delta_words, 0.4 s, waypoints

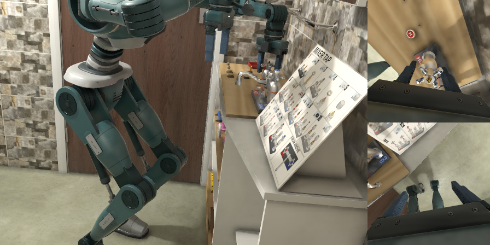R 111 235 1096, 0 100 0, -42 0 -91, 110. L 338 352 1388, 0 100 -1, 67 -1 -74, 62. Base. Camera 1204, 3 38 92, 100 -7 0

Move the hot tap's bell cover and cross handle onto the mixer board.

R right 0 L down 7 tipaway 0
